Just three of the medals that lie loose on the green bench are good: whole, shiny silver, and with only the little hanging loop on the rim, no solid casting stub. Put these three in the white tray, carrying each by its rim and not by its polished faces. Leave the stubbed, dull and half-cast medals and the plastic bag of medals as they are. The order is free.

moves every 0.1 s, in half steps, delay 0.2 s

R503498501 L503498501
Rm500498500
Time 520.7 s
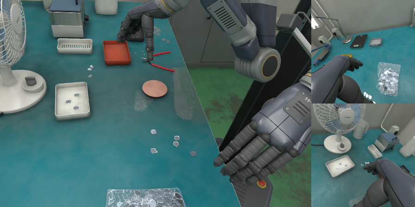C544 R490589395485596477429505570096t515488623i521606624m504606625r487607622l472604602e575591393 L540582315479597513569505572096t515512623i521394624m504394625r487393622l472396602e619590348

Ri498500500m500481499r500489501l500498501
R501500502i496500500m500456485r500458494l502476507
Ri495500500m502446462r502437467l506446496
Rm502461457r503451448l507440468
Ri498500500m502484471r502479458l505464455
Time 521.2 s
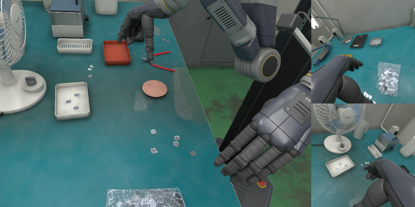C544 R490589395485596477429505570080t515488623i517606624m504560608r488560612l474574609e575591393 L540581315479597513569505572096t515512623i521394624m504394625r487393622l472396602e619589348

Rl501490466
Rm500499494l500501485
Rt500501500i500499500m500500495r500501495
Rt500509501i500491501l500501497
R504500500500498500500t500514501i500488501
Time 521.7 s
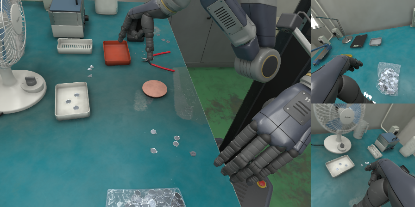C544 R490589395485596477429505570071t515488623i515605624m506543576r490539569l478539561e575591393 L540581315479597513569505572096t515512623i521394624m504394625r487393622l472396602e619589348

R509502496502496499500t500514499i500485495
R514506493505494497500t500512493i500486489l501500500
R523514487505492497500t500513485i500487483
R531522481505490497500t501510485i501489488
R536534478506490499500t501511489i501490494
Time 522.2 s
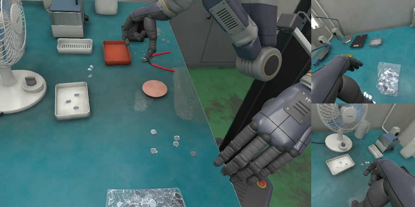C544 R492591393487597479426504567037t516510617i515580613m506544574r490540566l479539560e578591396 L540581315480597513569505572096t515512623i521394624m504394625r487393622l472396602e619589348

R540544477506490499500t500507497i500500501
R543552475507490497500t500508498i501493498m500500498r500500499l500500499e586456512
R543556475507490497500t500502499i500495499m501500500r500500501l500499500e589442495
R543558473505490497500t501501499i501496499m500500501r500500501l500499500e585434488
R543560473505492497500t501500500i500499501m500500501l500500501e571432486
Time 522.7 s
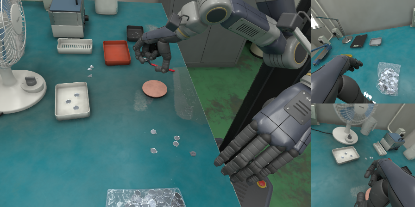C544 R503603387491598485420502559019t516523606i517569607m506544573r490540566l479539559e600580400 L540581315479597513569505572096t515512623i521394624m504394625r487393622l472396602e619589348

R543560473506492499500t500502500e559434485
R541560474506490499500t500508498i501491497m500500498r500500498l500501498e549438481 L501500502
R541558474505490497500t500502500i500500499m500499500r500500499l500500499e535442477
R542558476505490497500i499502501m500500501e526446472
R543560475505490497500i499504502m500500501e517460481
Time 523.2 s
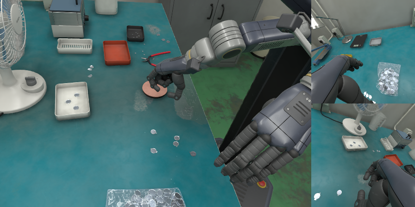C544 R514620379495599490415501552011t517528605i518564606m506543573r490540565l478539559e615563395 L540581315479597513569505572096t515512623i521394624m504394625r487393622l472396602e619589348

R541560474505492497500l501500501e511470481
R539558475506492499500e505482487
R535556477506490499500
R529550482507490497500
R519544489507490497500
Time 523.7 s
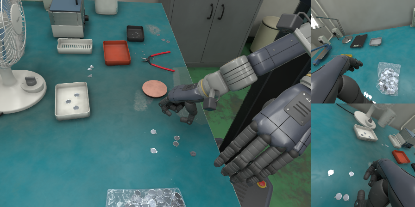C544 R525637372497600495410500544015t517525606i517568608m506543574r490540566l479539560e619556392 L540582315479597513569505572096t515512623i521394624m504394625r487393622l472396602e618590348

R513536494505492497500
R505524497504494498500
R502514499502496499500
hold
R501502502
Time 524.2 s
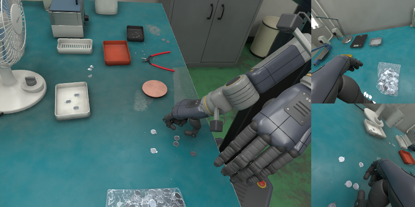C544 R529646370500600500407500538015t517525606i517568608m506543574r490540566l479539560e617560393 L540581315479597513569505572096t515512623i521394624m504394625r487393622l472396602e618590348

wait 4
R501498502
hold
R501498502
hold
hold
R499506503
R496516502
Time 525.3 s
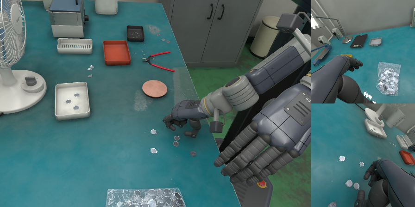C544 R529646370500600500407500538015t517525606i517568608m506543574r490540566l479539560e617560393 L540582315479597513569505572096t515512623i521394624m504394625r487393622l472396602e618590348

R496522500
R496524502
R499520503
R501518502
R501514502
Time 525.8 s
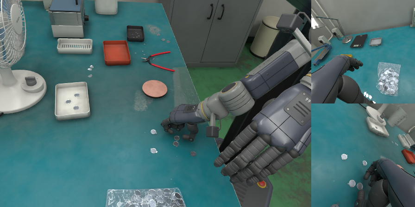C544 R528651370500600500407500538015t517525606i517568608m506543574r490540566l479539560e615563393 L540582315479597513569505572096t515512623i521394624m504394625r487393622l472396602e618590348

R500510500
R500506500
Ri500501500
hold
hold
R501504502t500505500i500496501
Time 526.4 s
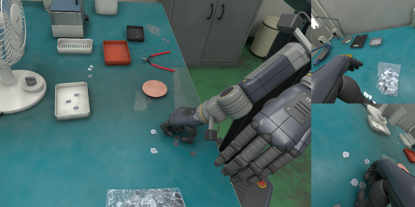C544 R528653370499600500407500538015t517526606i517568607m506543574r490540566l479539560e614565393 L540582315479597513569505572096t515512623i521394624m504394625r487393622l472396602e618590348

R501506502
hold
Rt501502501i501496501
hold
Rt500502501i500496501
Rt500503501i500496501
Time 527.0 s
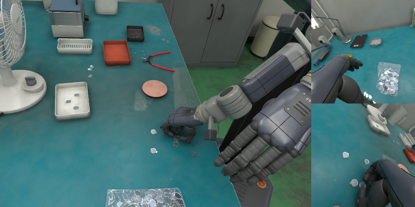C544 R527653370499600500407499538007t517531606i518562607m506543574r490540566l479539560e614565393 L540581315479597513569505572096t515512623i521394624m504394625r487393622l472396602e618590348

Rt500503500i500496500
Rt501499500i500499500
Rt501501499i501498499m500500499r500500499l500500499
Rt501504498i501496498m500500497r500500497l500500497
R503496501t501505498i501495498m500500497
R501486502t501505498i501494498m500500497r500500497l501500497
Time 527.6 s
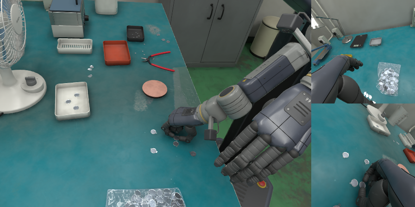C544 R527654370499600500407499538005t517532606i519560607m506543574r490540565l479539559e614565393 L540582315479597513569505572096t515512623i521394624m504394625r487393622l472396602e618590348

R487470504500504500500t500506497m500500497r500500497
R469456508500508500500i501493497m500500497l501501498
R443456516500514500500m500500497r500500497l500501498
R422462522500520500500
R407474524500522500500m500500497r500501497l500500498
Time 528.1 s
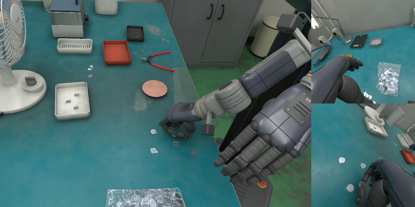C544 R523646371500600500409500542005t518532606i519560608m506543568r490540561l479540555e612563388 L540581315479597513569505572096t515512623i521394624m504394625r487393622l472396602e618590348

R403488524500524500500
R404496526500524500500m500500497l500501498
R404498526498524501500e409528448
R404498526498524501500m500501498r500501499
R404498526500524500500
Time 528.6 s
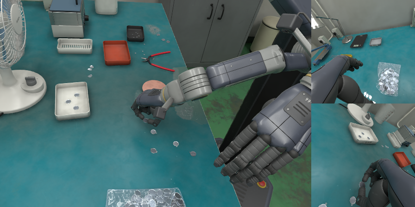C544 R497642378500600500420500561005t517532606i519560608m506543564r490541557l479541552e591571372 L540582315479597513569505572096t515512623i521394624m504394625r487393622l472396602e619590348

R403500524501524502500
R404500526499524503500m500501500r499501499l500501499e392506469
R406498525498524501500e387496472
R405496523499526503500e384490480
R404498526499526503500e382486490
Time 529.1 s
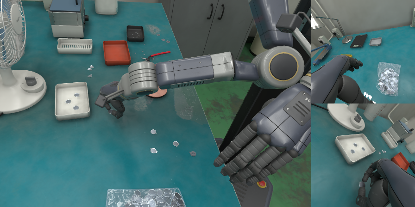C544 R470642384501600500436500577005t517532606i519560608m506545563r490542556l478542551e561574363 L540582315479597513569505572096t515512623i521394624m504394625r487393622l472396602e619590348

R404498526499524503500e379482502
R406498525501524502500e379478516
R409502523501522502500e382476527
R427510519499518503500
R450518515498514501500
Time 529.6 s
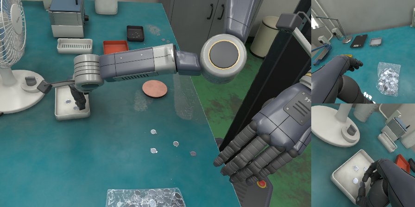C544 R443642391501600500456500590006t517532606i519560608m506545563r490542556l478542551e528569365 L540581315479597513569505572096t515512623i521394624m504394625r487393622l472396602e619589348

R475528508
R495534503499502503500
R503530501
R504524500t500504498i500495498r500501500
R502514499t500501499i500498499r500501500
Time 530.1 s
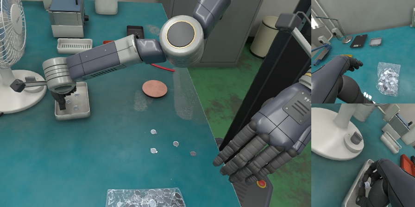C544 R433650394500600500464500593006t517532606i519560608m506545563r490542556l478542551e517569373 L540581315479597513569505572096t515512623i521394624m504394625r487393622l472396602e619590348

Rt500499500i500501500r500499500
R503500501t500498500i500502500r500499500
R503500501t500496500i500504500
hold
Ri500503501
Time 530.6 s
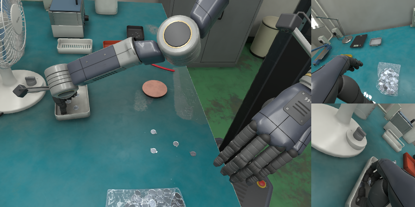C544 R433653394500600500464500593007t517531606i518561607m506545563r490542556l478542551e516569374 L540582315480597513569505572096t515512623i521394624m504394625r487393622l472396602e619590348

Ri500502501
Ri500502501
hold
R503498501i500502501
R503492501
R506482499i499502501
R518468496500494500500m500499503r500499502l500499501
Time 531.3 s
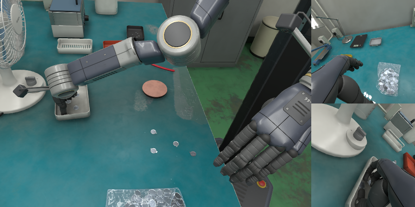C544 R433652394500600500464500593012t518528606i519565608m506545563r490542556l478542551e516569374 L540582315480597513569505572096t515512623i521394624m504394625r487393622l472396602e619590348

R535460490500488500500t500497500i499503500m500499507r500499506l501498505e555500458
R565462482500478500500m500498507l500499504e591508450
R590466475500468500500m500500506l501498504e621518456
R601476474500464500500m500500504r500500502l501499504e634522474
R602488473500464500500m500500503r500500502l501499504e633522494
